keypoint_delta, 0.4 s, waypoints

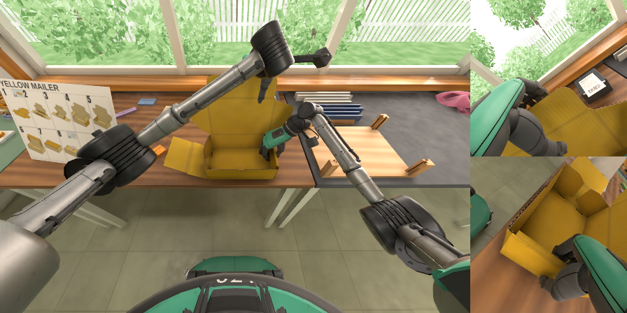R 145 494 380, 11 99 0, -99 11 -1, 5, tips 16 38 123, 21 58 125, 4 58 124, -12 58 121, -28 57 109. L 75 246 463, -1 94 34, 0 34 -94, 73, tips 15 -2 124, 21 -91 125, 4 -91 125, -13 -91 122, -28 -92 108. Base. Head 0 45. Camera 1300, 0 79 62, 100 0 0

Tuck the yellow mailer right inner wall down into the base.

R501501500495501500505500501t500504499i499498500m500497499r499500500l500500500 L500499478500499504500502495t500500500i500501500m500500500r500500500l500501500 B500500500
